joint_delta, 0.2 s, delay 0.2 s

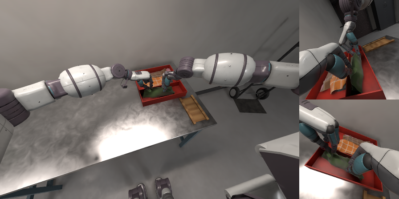R joints 86 65 -88 116 54 -55 67, 623 -243 98, -18 21 -96, 98 -3 -19, 0, tips 21 52 154, 25 68 156, 9 56 79. L joints 89 30 -92 92 110 -29 -39, 661 -142 108, -5 -35 -94, -19 92 -34, 0, tips 20 -49 152, 25 -67 154, 9 -56 79. Torso joints 512. Base. Head -14 54. Camera 164 -18 673, 56 -14 -81, -25 -97 0

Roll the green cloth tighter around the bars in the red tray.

R502505503505498514479501t505534484i506465483m500500500 Lt504471488i506529486m500501500 B500500500 E501500
